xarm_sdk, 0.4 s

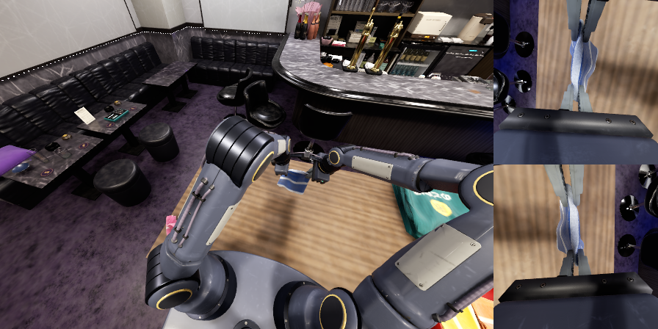R 542 -140 231, 30 24 -92, 95 0 31, 8. L 542 -37 231, 30 -25 -92, -95 0 -31, 8. Base. Camera 49 20 822, 62 16 -76, 25 -97 0
right.set_servo_cartesian([542.2, -140.0, 231.1, 161.6, -13.0, 94.3])
right.set_gripper_position(63)
left.set_servo_cartesian([541.8, -37.5, 230.7, -161.5, -13.5, -94.4])
left.set_gripper_position(65)
base.move(0.0, 0.0, 0.0)

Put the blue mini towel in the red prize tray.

right.set_servo_cartesian([541.5, -140.3, 231.6, 161.5, -13.2, 94.1])
right.set_gripper_position(37)
left.set_servo_cartesian([541.2, -37.7, 231.1, -161.3, -13.4, -94.6])
left.set_gripper_position(32)
base.move(-11.3, -34.0, 0.0)
